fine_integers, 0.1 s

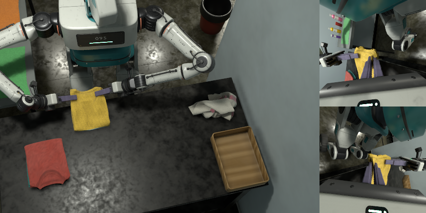R 264 -157 66, -33 74 -59, 24 67 71, 8. L 251 -35 63, -15 -77 -62, -34 63 -70, 7. Base. Camera 1182 7 1882, -41 12 -90, 13 99 7
26354,-15746,6558,-1132,-24843,-11339,766,25054,-3528,6269,3587,-25670,11921,707,0,0,0

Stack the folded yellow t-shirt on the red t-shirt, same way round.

26903,-15799,7849,-1719,-23977,-11329,585,25642,-3539,7515,4094,-24689,11882,494,-10,0,0
